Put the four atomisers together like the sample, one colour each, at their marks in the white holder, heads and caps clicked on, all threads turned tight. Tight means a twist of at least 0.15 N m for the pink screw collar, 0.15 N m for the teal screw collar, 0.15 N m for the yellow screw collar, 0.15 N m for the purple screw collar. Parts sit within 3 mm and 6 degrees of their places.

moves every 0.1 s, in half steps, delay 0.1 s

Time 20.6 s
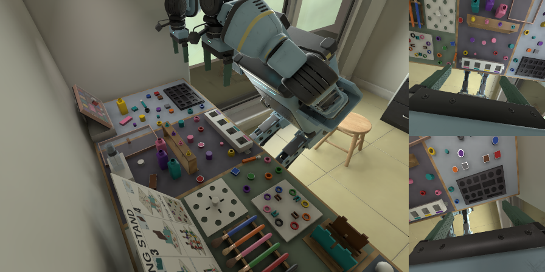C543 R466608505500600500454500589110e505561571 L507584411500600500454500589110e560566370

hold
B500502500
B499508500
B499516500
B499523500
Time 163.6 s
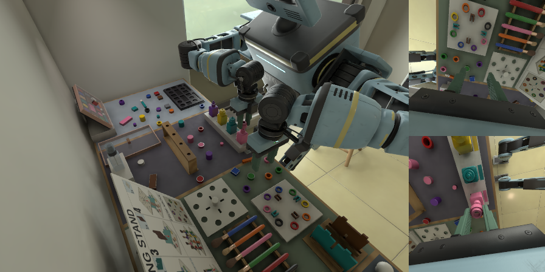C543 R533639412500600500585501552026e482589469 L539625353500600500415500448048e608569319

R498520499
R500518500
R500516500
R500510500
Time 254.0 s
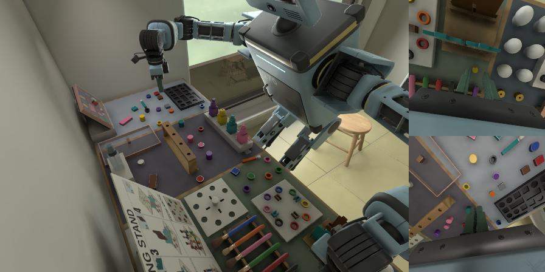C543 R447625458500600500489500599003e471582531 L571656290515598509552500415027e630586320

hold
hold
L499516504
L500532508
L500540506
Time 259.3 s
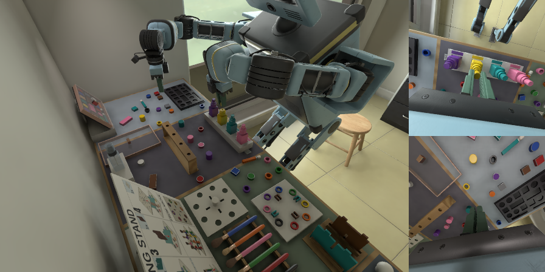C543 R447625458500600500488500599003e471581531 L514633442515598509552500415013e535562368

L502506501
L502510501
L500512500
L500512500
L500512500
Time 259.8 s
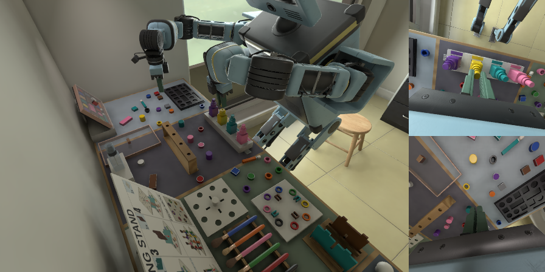C543 R447625458500600500488500599003e471581531 L514634442515598509552500415013e535563368

L500512500500502500500
L500510500500508500500
L500508500500514500500
L501510498500518500500
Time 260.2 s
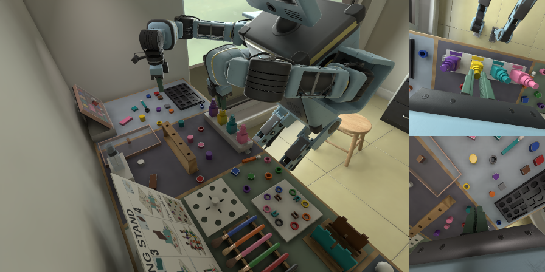C543 R447625458500600500488500599003e471581531 L514637442515598509550500413013e534564368

L501510498500520500500
L500510500500522500500
L500512500500520500500
L500512500500512500500
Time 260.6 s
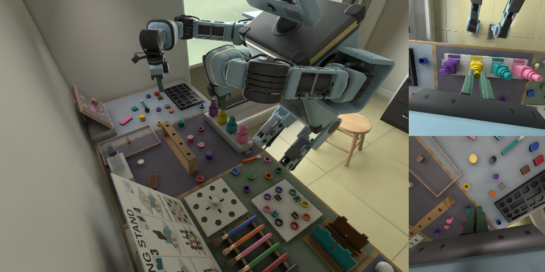C543 R447625458500600500488500599003e471581531 L514637442516598507537500407013e534566369

hold
hold
L500510500500500500510
L500510500500500500508
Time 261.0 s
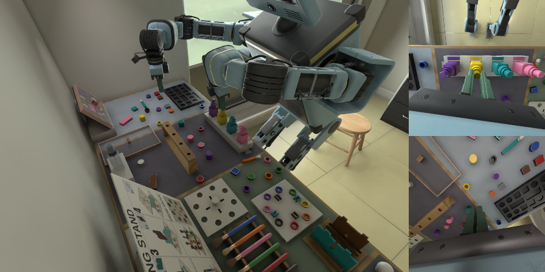C543 R447625458500600500488500599003e471581531 L514638442517598506532500405013e533566370

hold
hold
L502490501499500504500
L500476500496500509500
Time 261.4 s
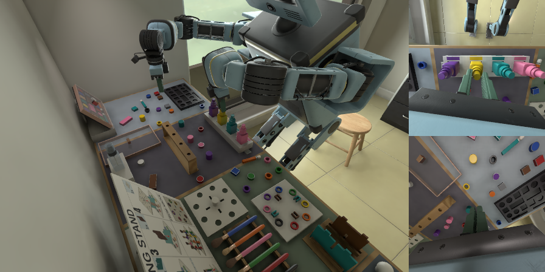C543 R447625458500600500488500599003e471581531 L514639442517598506532500405021e533567370

L498470499494500517500
L498476499491502525500
L498484499494500523500e512458509
hold
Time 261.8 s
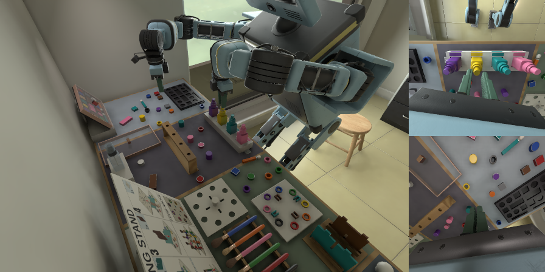C543 R447625458500600500488500599003e471581531 L514633442501600501532500405021e536558371

L500498500499500502500
hold
L500500500500500500485
hold
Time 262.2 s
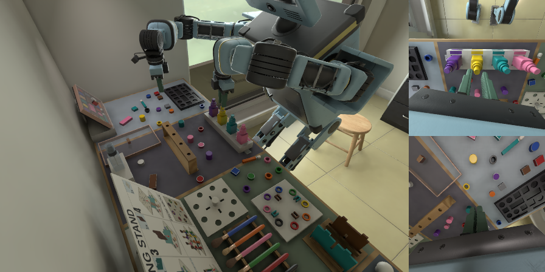C543 R447625458500600500488500599003e471582531 L514633442500600500532500405021e536557371

hold
hold
L500506500
L500514500
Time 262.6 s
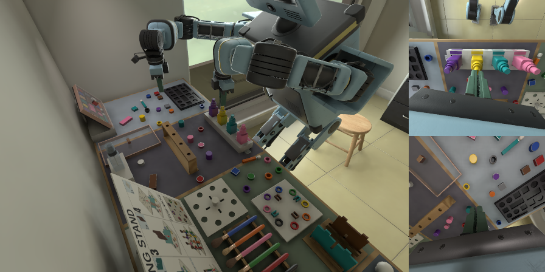C543 R447625458500600500488500599003e471581531 L514633442500600500532501405003e536557371

L500520500
L500520500
L500520500
L500526500
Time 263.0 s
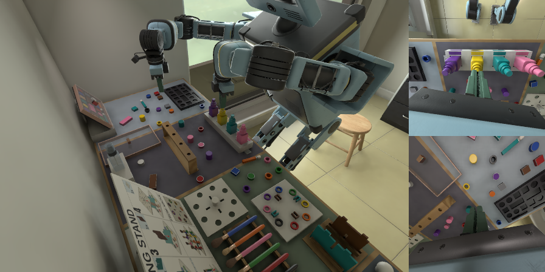C543 R447625458500600500488500599003e471581531 L514636442500600500532501405003e535558371

L500528500
hold
hold
hold
R494484507 L500508500
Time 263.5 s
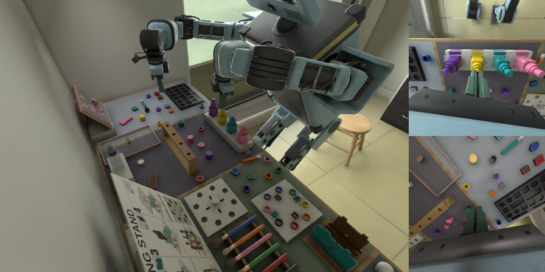C543 R448625458500600500488500599003e471582531 L514636442499600500532501405003e535559371

R489466518 L499484498
R477446541 L495456486
R470438560 L493444471500500500537
R473448555 L484480444500502500500
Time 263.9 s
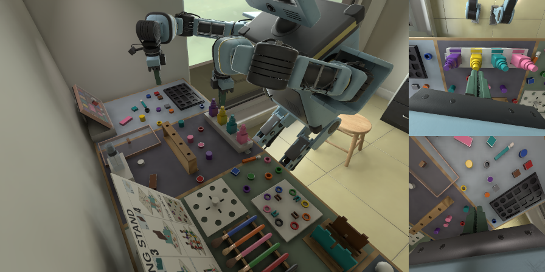C543 R444617465500600500489500599003e471579534 L513630440500600500532500405003e536557370

R482468539 L474524417
R489486518 L468554401500502500500
L466562394
L468564394498504499500e527538445
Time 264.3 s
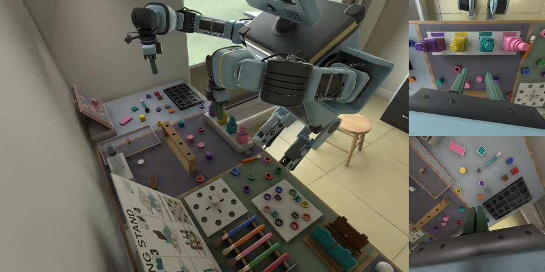C543 R441611472500600500489500599003e473577539 L507636422500600501530501405040e542560358

L469562397e527536451
L471560406e526536457
L476558419499502502500
L485546448
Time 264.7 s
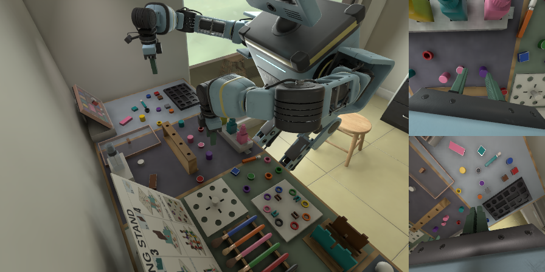C543 R441611472500600500489500599003e473576539 L500649400500600500529500404040e547569346

L492532477
L497516495
hold
hold
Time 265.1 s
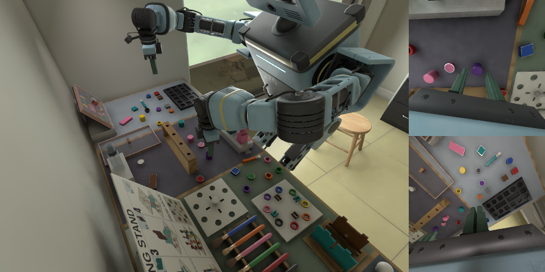C543 R441611472500600500489500599003e473576539 L498655396500600500528500404040e549574344

hold
hold
L501516498
L499532498
L500540500
